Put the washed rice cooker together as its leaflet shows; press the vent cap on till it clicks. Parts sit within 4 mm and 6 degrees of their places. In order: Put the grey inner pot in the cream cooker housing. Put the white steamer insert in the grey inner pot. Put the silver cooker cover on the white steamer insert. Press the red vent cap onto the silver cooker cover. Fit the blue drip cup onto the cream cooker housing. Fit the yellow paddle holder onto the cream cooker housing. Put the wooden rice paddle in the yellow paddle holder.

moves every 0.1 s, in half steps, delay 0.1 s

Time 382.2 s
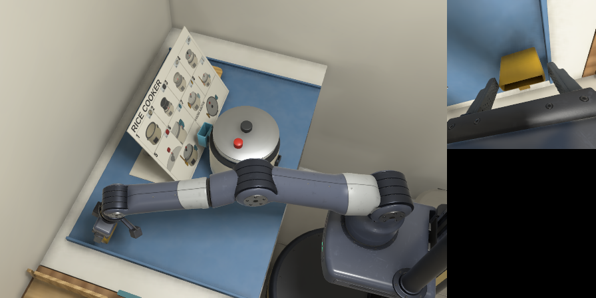C558 R419825383468594512466500406077e521753380

R502498500500500500460
R502498500498500500460
R502496500498500500490
R502498502500500500490
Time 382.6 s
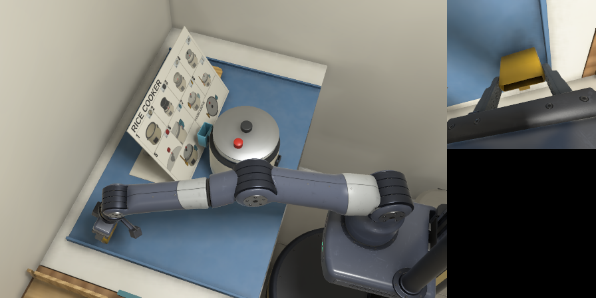C558 R419825383468594511466500406069e521753381

R502498502500500500490
hold
hold
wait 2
R504482502
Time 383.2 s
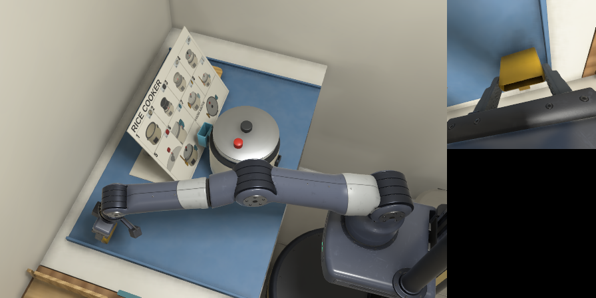C558 R418825383468594511466500406069e521754381

R506464502
R516434497
R532414492
R551398486
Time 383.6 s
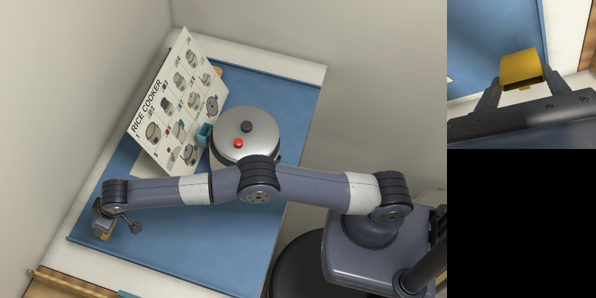C558 R420815382468594511466500406069e522749381

R569400483
R579400480500502500500
R583404482
R592412488500502498500
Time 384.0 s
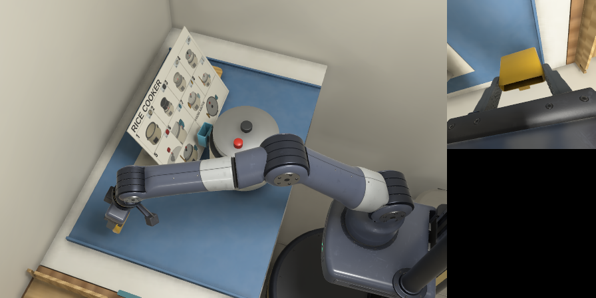C558 R435793379467594512465500406069e535725379

R600420497500502498500
R607434511498504498500
R611446527
R614462541500502498500
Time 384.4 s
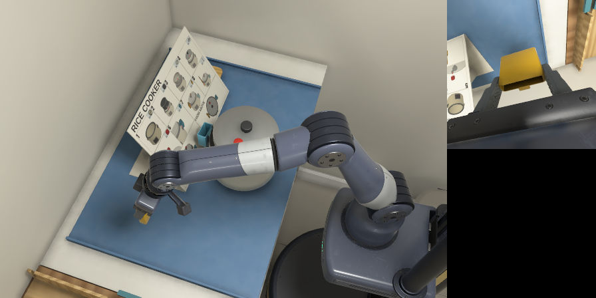C558 R456778379468594512464499407069e555706380

R615478551500502498500
R615488559
R613496565500502498500
R611500567500504498500
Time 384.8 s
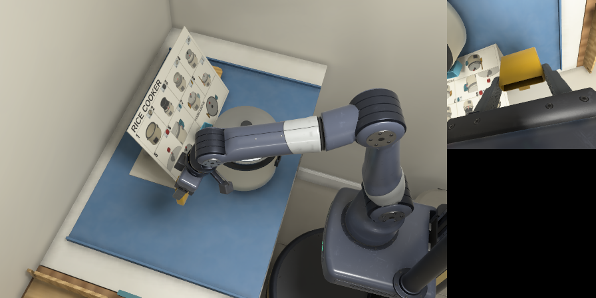C558 R483773393468594512463499407069e583692385

R609500565
R609500565500502500500
R613500567
R609498565502504498500
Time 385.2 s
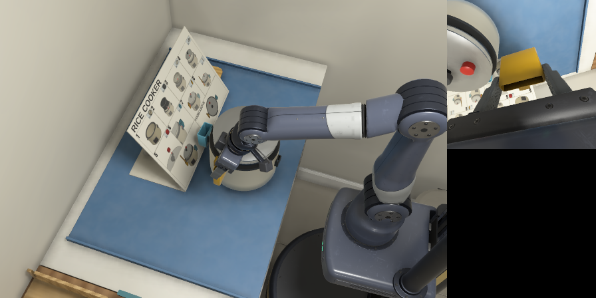C558 R507773407468594512461498408069e604689385

R609500565502504498500
R611500567
R611502567500502498500
R607514565
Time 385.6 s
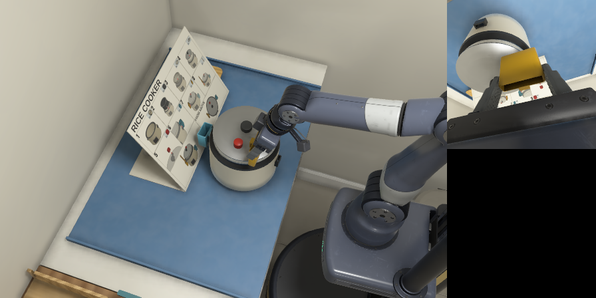C558 R530773421468594512460498409069e620690379

R603530563502502498500
R591556556502504498500
R572580545
R550600534
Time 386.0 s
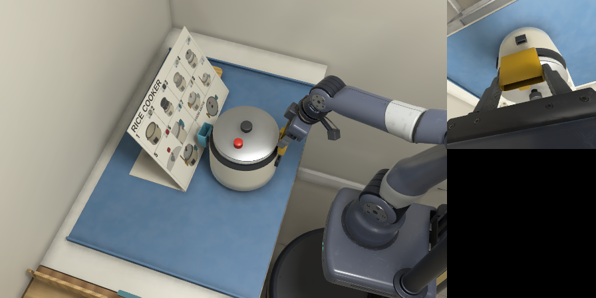C558 R549785433469594513458499409069e620691372

R529602521
R513580511
R504552506
R500524502
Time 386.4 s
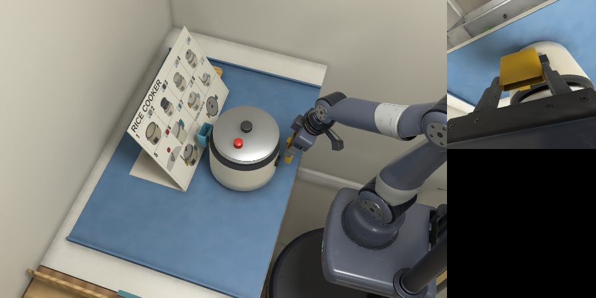C558 R553802436469594514458499409069e611689380

R500508500
hold
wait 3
R498500500
hold
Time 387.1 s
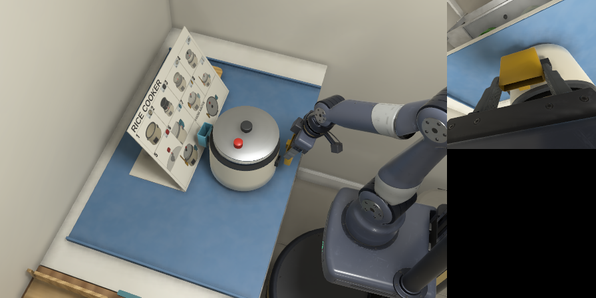C558 R553803436469594514458499409069e611689381

hold
hold
R489502488
R479502475500500502500
R472506463
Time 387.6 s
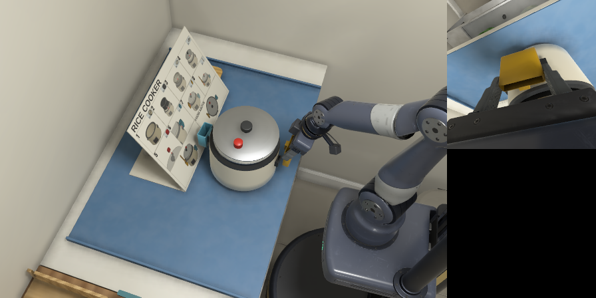C558 R550803433469594514458500409069e611689381

R470512461500498504500
R479516473
R491516488
hold
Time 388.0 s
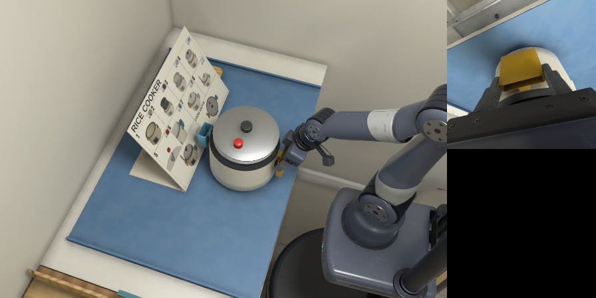C558 R546806427468594514458499409069e610689383

R500502502
hold
hold
R500510500
R500520500
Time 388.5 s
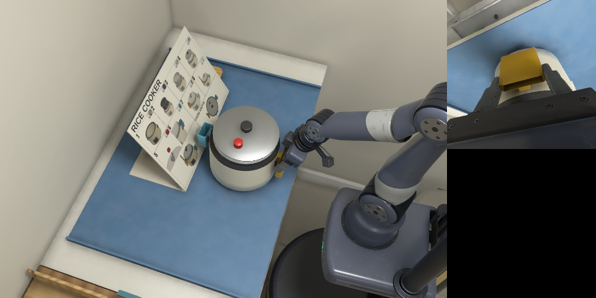C558 R546807427468594514458499409069e609689383

R500524500
R500520502
R500512502
hold
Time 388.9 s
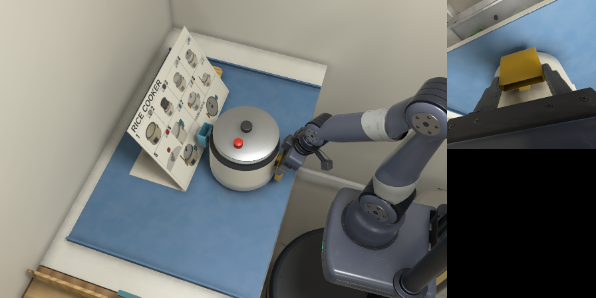C558 R546811427468594514458499409069e605689387

hold
R500500500500500500517
hold
hold
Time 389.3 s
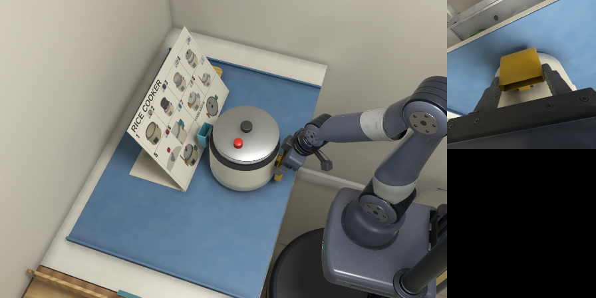C558 R546812427468594514458499409070e605689387

hold
hold
hold
R500484500
R500462502
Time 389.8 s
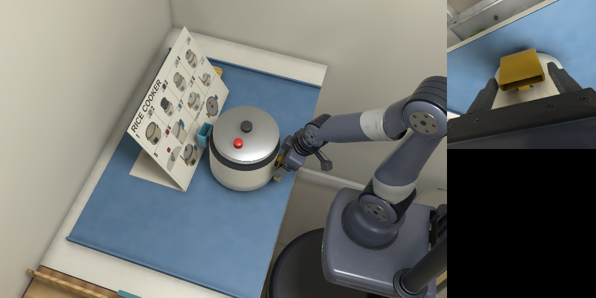C558 R546812427468594514458499409086e605689387

R500428506
R497404514502500502497
R492396536502500504500
R485402563502498506496
